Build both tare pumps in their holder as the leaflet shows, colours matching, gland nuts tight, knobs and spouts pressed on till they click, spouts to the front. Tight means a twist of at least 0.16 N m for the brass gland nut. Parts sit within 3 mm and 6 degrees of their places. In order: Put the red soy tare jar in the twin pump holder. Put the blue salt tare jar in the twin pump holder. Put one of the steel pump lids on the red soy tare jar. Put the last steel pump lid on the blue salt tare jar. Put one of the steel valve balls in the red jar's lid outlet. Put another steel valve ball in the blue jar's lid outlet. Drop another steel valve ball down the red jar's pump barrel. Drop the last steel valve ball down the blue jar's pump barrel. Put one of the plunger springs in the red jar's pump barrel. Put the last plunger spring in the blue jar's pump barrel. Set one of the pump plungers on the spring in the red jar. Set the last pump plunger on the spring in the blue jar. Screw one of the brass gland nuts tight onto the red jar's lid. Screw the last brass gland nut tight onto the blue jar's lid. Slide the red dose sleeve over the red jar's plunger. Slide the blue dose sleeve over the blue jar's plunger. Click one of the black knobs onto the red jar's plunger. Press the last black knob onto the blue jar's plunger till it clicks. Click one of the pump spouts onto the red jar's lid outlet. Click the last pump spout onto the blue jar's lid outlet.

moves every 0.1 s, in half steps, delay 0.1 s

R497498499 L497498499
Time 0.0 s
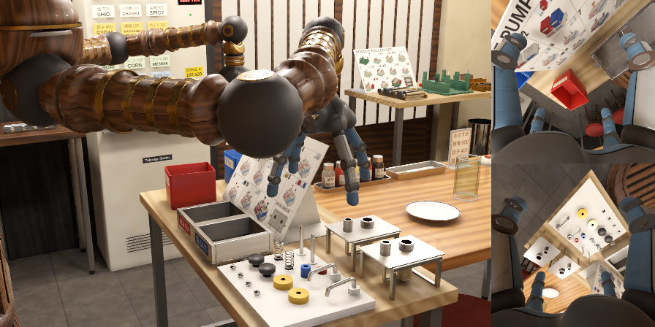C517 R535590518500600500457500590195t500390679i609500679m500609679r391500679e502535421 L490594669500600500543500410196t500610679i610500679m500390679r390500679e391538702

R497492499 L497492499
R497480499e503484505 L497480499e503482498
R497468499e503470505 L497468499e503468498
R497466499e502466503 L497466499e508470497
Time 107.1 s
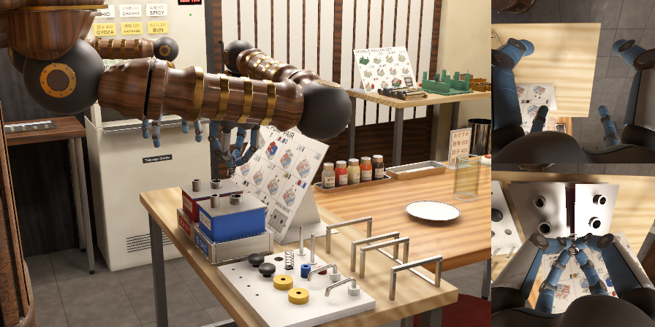C517 R485605615490597522536483592017t500481678i519500678m500518678r481500678e530551506 L435611704501600499407501536176t500598679i597500679m500402679r402500679e331536689

R459522554509500503500e481524544
R475518531507500503500
R490508510
Rt500507496i494500497m499491495r509500495
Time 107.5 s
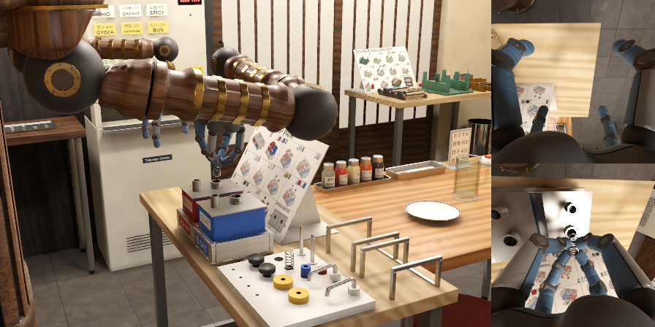C517 R477609626488596526536480591017t500481678i519500678m500518678r481500678e528554513 L435611704501600499407501536176t500598679i597500679m500402679r402500679e331536689

Rt500505497i495500498m499493497r507500497
hold
R499502498
R499506498
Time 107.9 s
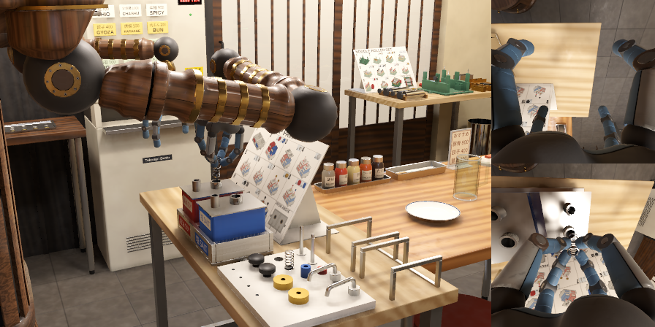C517 R477609626488596527536479591018t500481678i519500678m500519679r481500679e528555512 L435611704501600499407501536176t500598679i597500679m500402679r402500679e331536689

R499508498
R498510497502500499500
R499510496
R499508496
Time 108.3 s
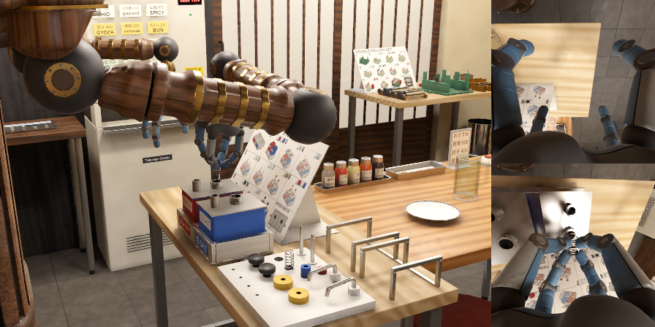C517 R477612626488596527536479591018t500481678i519500678m500519679r481500679e527556512 L435611704501600499407501536176t500598679i597500679m500402679r402500679e331536689

R499506496
R501504494
R499500496496500498500
R498498497491500497500
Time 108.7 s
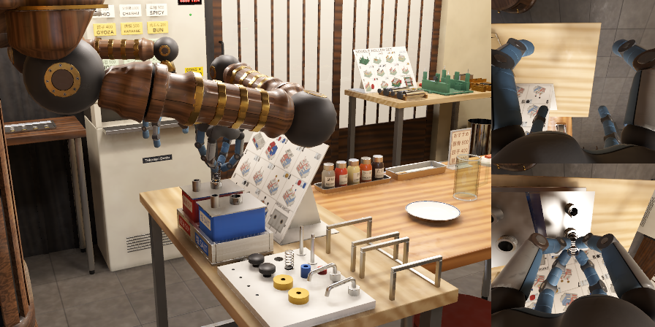C517 R478613625488596527536479591018t500481678i519500678m500519679r481500679e527557512 L435611704501600499407501536176t500598679i597500679m500402679r402500679e331536689

R495500503487500495500
R496500508482500491500
R494500509479500490500
R492500510480500492500
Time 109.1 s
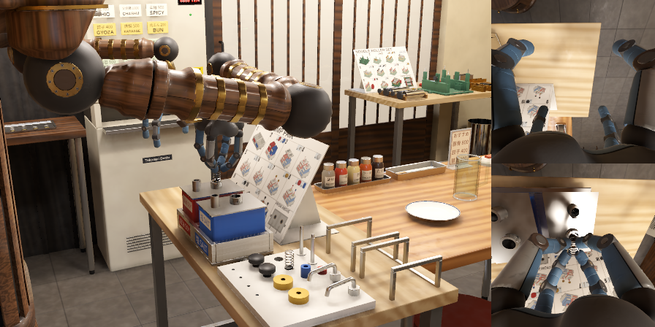C517 R477613627493599515535488593018t500481678i519500678m500519679r481500679e524551522 L435611704501600499407501536176t500598679i597500679m500402679r402500679e331536689

R492500510482500491500e478470556
R493502507484500491500e477474552
R495504506488500493500
R495506503492500496500
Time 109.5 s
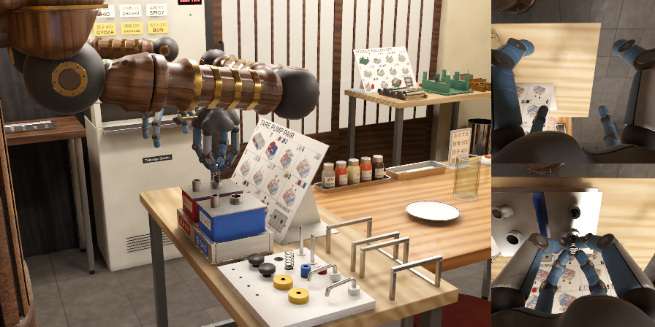C517 R476614629499600502535498594018t500481678i519500678m500519679r481500679e520546532 L435611704501600499407501536176t500598679i597500679m500402679r402500679e331536689

R499508498
R499510498
R499510498
R498510497
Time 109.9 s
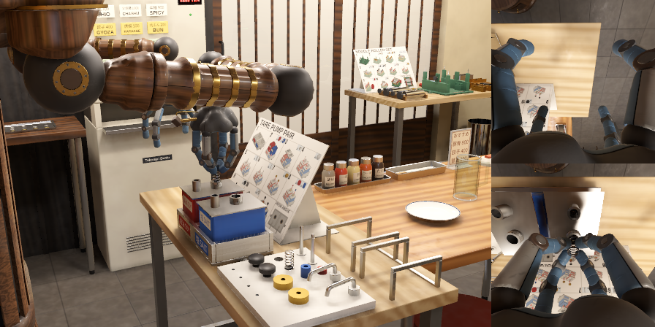C517 R476617629500600500535500594018t500481678i519500678m500519679r481500679e519547534 L435611704501600499407501536176t500598679i597500679m500402679r402500679e331536689

R498510497
R499508498i495500498m500492496r507500496
R499508498
R501508497
